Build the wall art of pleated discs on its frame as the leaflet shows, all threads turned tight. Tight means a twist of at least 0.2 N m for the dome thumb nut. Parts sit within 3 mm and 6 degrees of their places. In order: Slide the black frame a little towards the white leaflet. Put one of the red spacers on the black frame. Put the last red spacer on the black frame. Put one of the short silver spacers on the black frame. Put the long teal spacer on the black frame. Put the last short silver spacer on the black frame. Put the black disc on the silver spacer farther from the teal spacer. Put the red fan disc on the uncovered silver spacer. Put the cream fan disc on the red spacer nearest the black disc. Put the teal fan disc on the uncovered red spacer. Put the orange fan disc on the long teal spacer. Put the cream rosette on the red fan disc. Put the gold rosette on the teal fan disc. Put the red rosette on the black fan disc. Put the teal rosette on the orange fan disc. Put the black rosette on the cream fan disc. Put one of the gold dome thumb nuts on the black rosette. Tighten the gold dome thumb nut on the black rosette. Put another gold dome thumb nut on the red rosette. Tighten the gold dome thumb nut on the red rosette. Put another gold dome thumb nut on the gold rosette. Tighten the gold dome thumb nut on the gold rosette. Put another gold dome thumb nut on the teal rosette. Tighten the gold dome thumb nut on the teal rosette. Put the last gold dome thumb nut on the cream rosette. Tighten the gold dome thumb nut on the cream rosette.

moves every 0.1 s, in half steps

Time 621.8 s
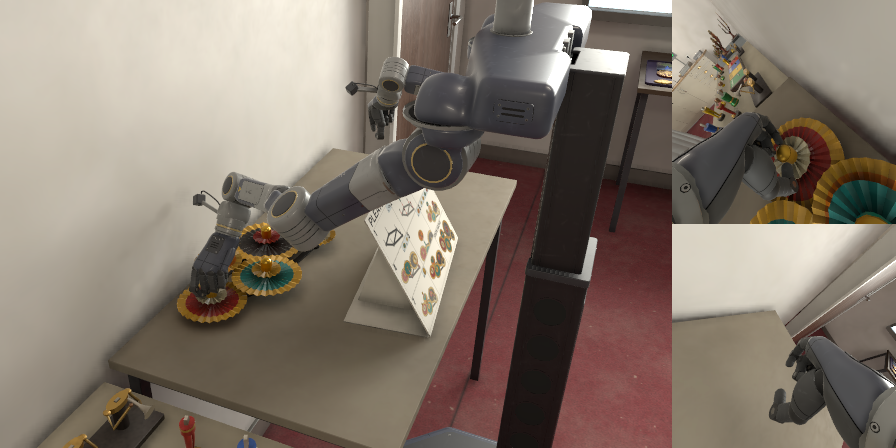C530 R529687687500600499486501599022t517521606i517573607m507543574r490540566l479539560e609651648 L430725558500600500551500586016t517475606i517432608m506457574r491460566l479461560e483655516

L501500497500504500500t500498499i500502499l500499499
L499500496500506500500t500497498i500502498m500500497r499500497l500499498
L499500496500506500500t501494497i501504497l501500497
L499498496500506500500m500500497r500500497l501500497
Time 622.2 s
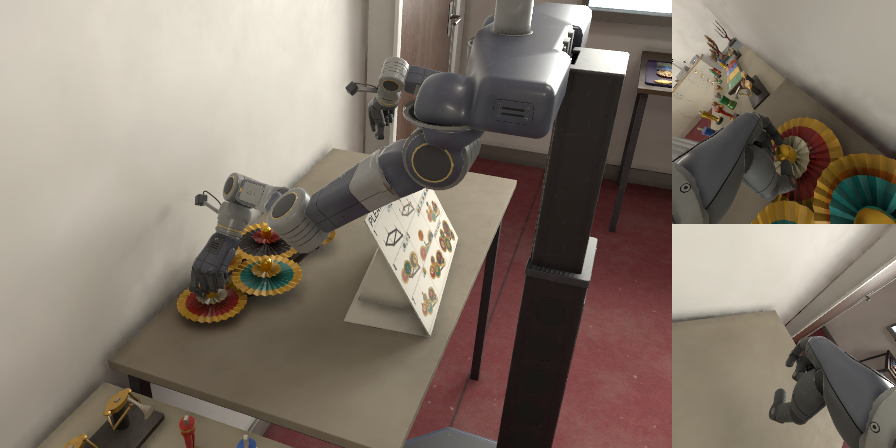C530 R529688687500600499486501599022t517521606i517573607m507543574r490540566l479539560e609651648 L430726558500600500554500584012t517472606i518435607m506457571r490460563l479461557e483656515

L499498496500512500500t501492498i501506498m500500497r500500497
L497498495500544500500i501507498m500500497r500500497l501500498
L497498495502582499500m500500497r500500497l500500498e493518406
L498500494502600499500m500500497r500500497l500500498
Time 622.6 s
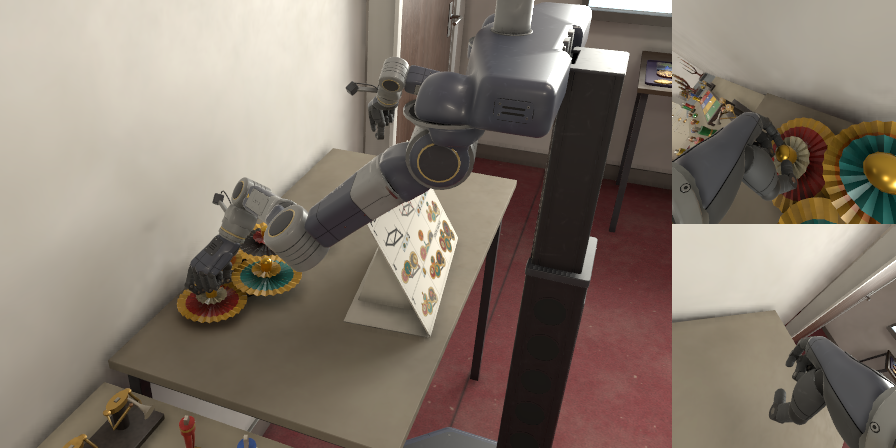C530 R529687687500600499485501599022t517521606i517573607m507543574r490540566l479539560e609651648 L430726558501600500584499554011t518472606i518435607m506457568r490460560l479461555e482658503

L497500495501602502500m500500497l500500498e501508392
L498500497501602502500m500500497r500499497l500499498
L498500497502604499500e500486406
L499500498502604499500m500499498l500499499
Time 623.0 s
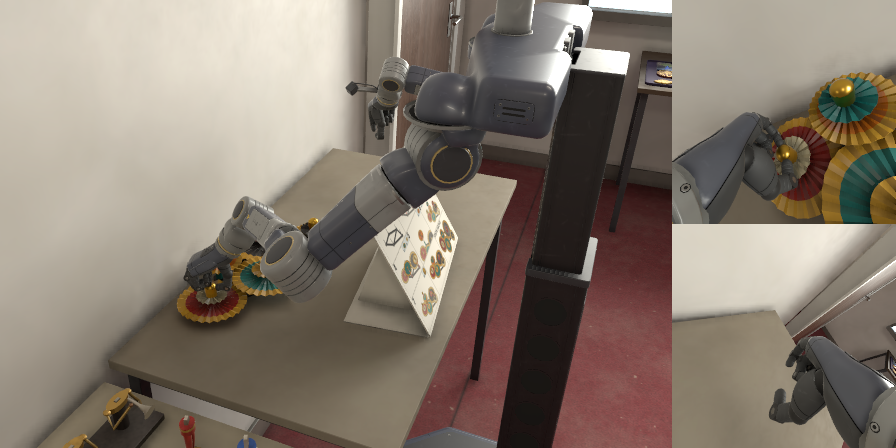C530 R529687687500600499485501599022t517521606i517573607m507543574r490540566l479539560e609651648 L429726558501600500599499489011t518472606i518435607m506457564r490459557l478460552e483658481

L499502498502600499500e484454439
L500502500502588499500m500499499r500499499l500499499
L502500499500572500500
L502500499501562502500
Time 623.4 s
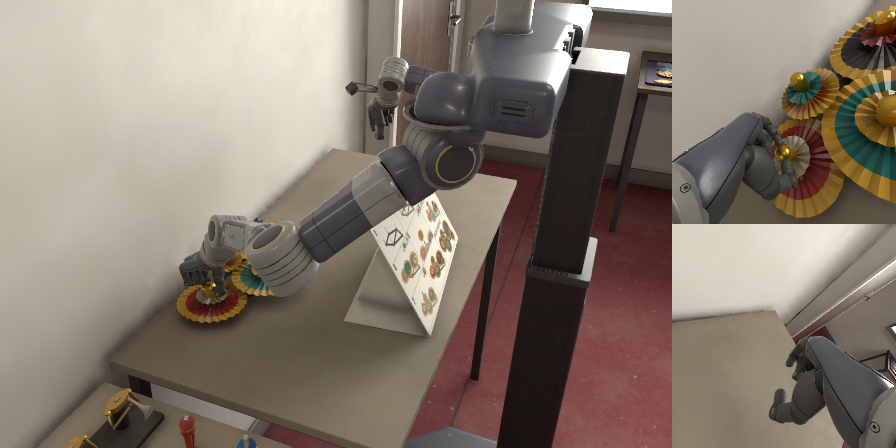C530 R528687687500600499485501599022t517521606i517573607m507543574r490540566l479539560e609651648 L429726558501600499568499426011t518472606i518435607m506455563r490458556l478459551e478648472

L501500497502554499500r499498499
L499500498502550499500
L499500498500548500500
L501500497500552500500
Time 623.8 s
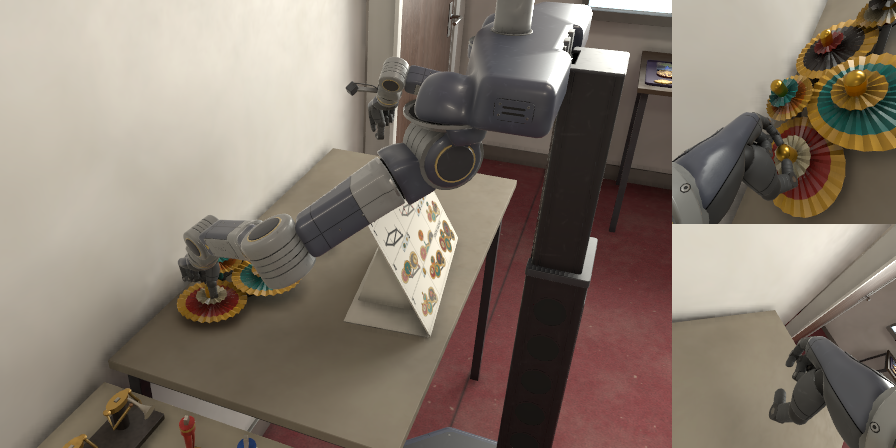C530 R529687687500600499486501599022t517521606i517573607m507543574r490540566l479539560e609651648 L429726558501600499535499407011t518471606i518435607m506455563r490457556l478459551e476645473

L502500499500560500500
L500500500502568499500
L502500499502578499500e484500578
L502500499503570501500
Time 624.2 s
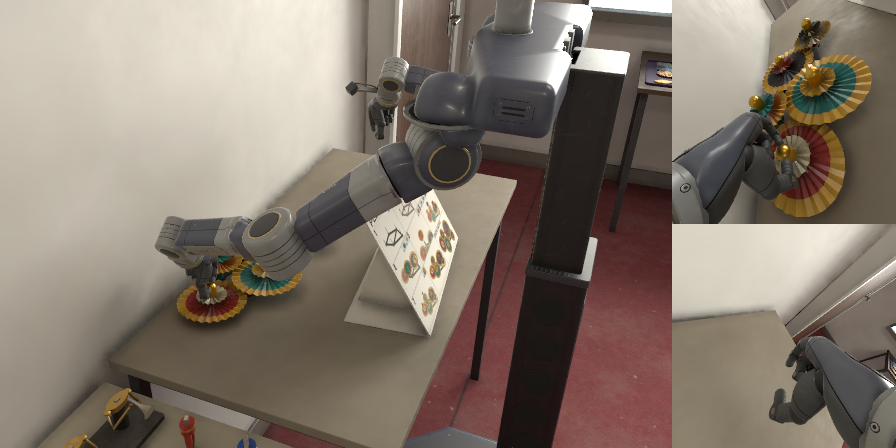C530 R529687687500600499486501599022t517521606i517573607m507543574r490540566l479539560e609651648 L429726558501600500483500401011t518471606i517434607m506455563r490457556l478459551e476649484

L502500499501538502500
L503500498500510500500
hold
Lt498494498i501506498
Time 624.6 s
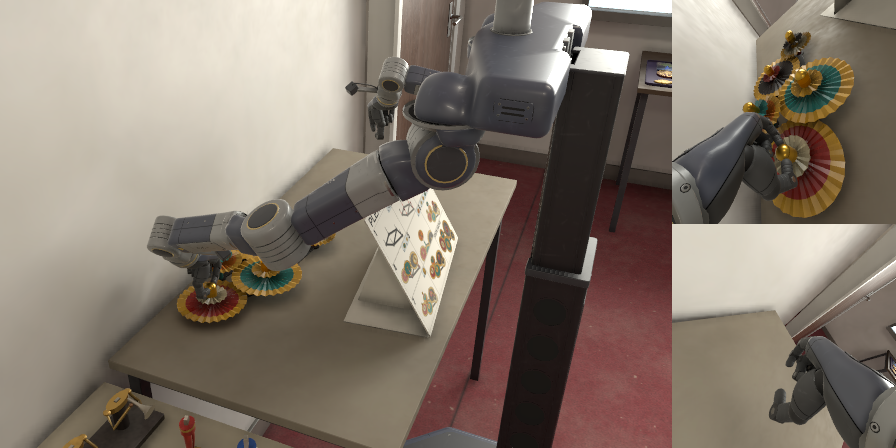C530 R529687687500600499485501599022t517521606i517573607m507543574r490540566l479539560e609651648 L429726559501600500474500403011t518471606i517434607m506455563r490457556l478459551e475648489

Lt499497499i500503499
L502500499500498500500t501500500i500501500
L501500497498478501500t501501500i500499500
L499500496498442501500t500503501i500497500e511506433
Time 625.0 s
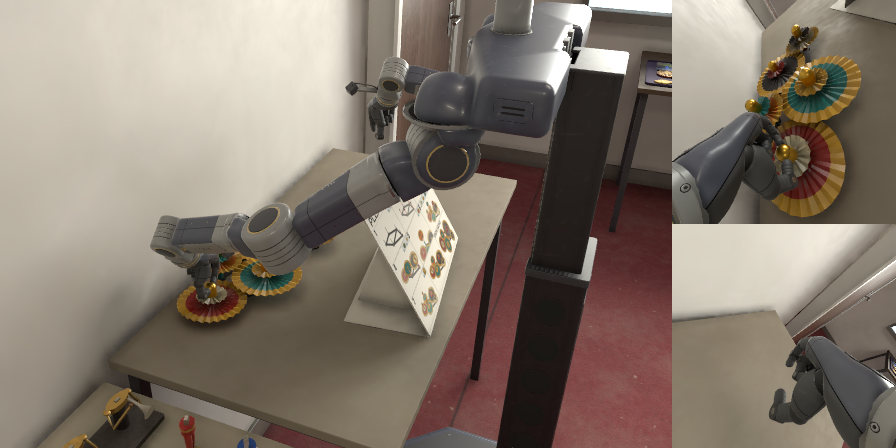C530 R529688687500600499485501599022t517521606i517573607m507543574r490540566l479539560e609651648 L429726558500600499487499401013t518472606i517433608m506455563r490457556l478459551e475648487

L501500494500422500500t499504500i499496500
L502498496501426502500
L503496498501436502500i500498500m500500502r500501501l500501501e496474464
L502496499502442499500t500501500m500501506r500501502l500501504
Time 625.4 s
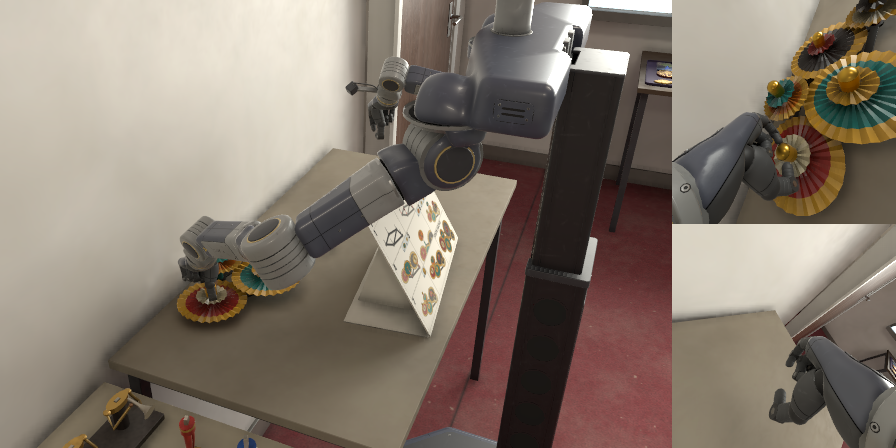C530 R529687687500600499486501599022t517521606i517573607m507543574r490540566l479539560e609651648 L429726558500600499539499408018t517476606i517430608m506455564r490458556l478459552e476646473

L502498499502448499500m500500506r500502506l500501503e493480493
L503500498500452500500m500500506r500501504l501501505e502502496
L503500498500450500500m500500505r500501507l501501504
L502500496500442500500t499501500m500501504l501501504
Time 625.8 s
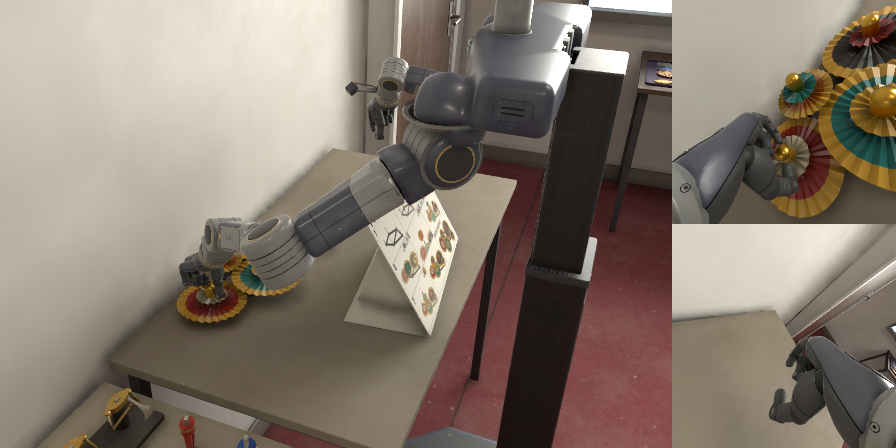C530 R528688687501600499485501599022t517521606i517573607m507543574r490540566l479539560e609651648 L429726558501600500566499425019t517476606i517429608m506456571r490459562l478460557e476645472

L501498497500434500500r500501503
L501498497500418500500m500500501r500500502e524554532
L501498497498404501500m500500501
L501498497498396501500l500500501e508536578
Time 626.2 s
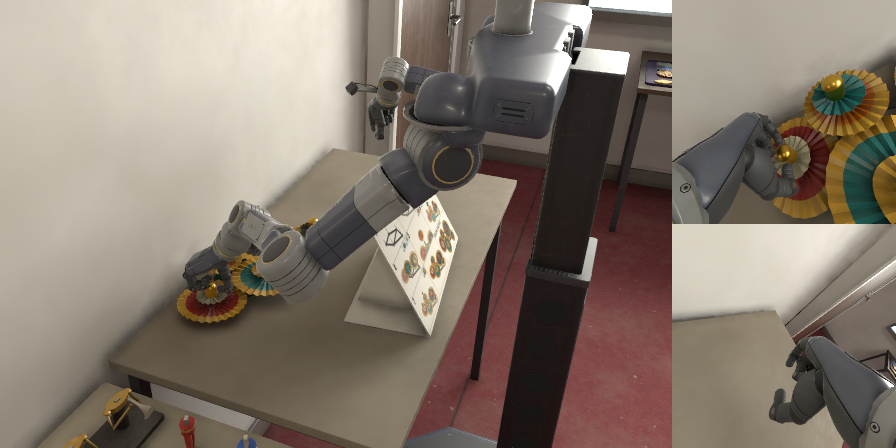C530 R529687687500600499486501599022t517521606i517573607m507543574r490540566l479539560e609651648 L429726558501600500599499485019t517477606i517429608m506457574r490460566l478461559e482656478

L503500498498394501500
L503500498498396501500e497506605
L505500497497396499500
L503498498497396499500
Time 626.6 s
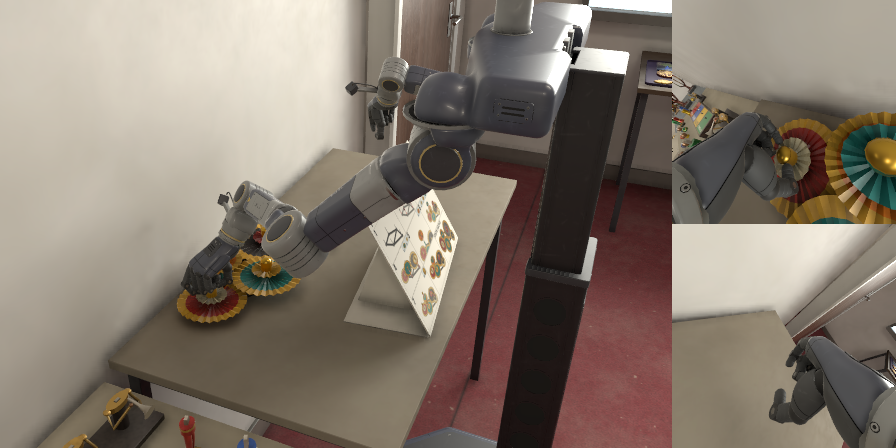C530 R529687687501600499485501599022t517521606i517573607m507543574r490540566l479539560e609651648 L429726557500600500580499560019t517477606i517429608m506457574r490460566l478461560e482658499

L504500499499402498500
L507500500500434500500
hold
L502498496500496500500
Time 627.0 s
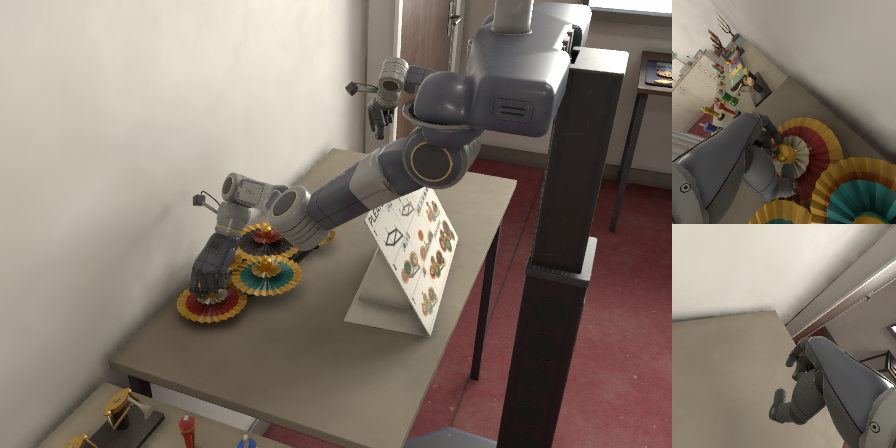C530 R529688687500600499485501599022t517521606i517573607m507543574r490540566l479539560e609651648 L430726558500600500551500586019t517477606i517429608m506457574r490460566l478461560e483655516

hold
Lt501497500i500502500
L501498497500502500500t501489500i501511500
L502498499500504500500t500498500i500502500
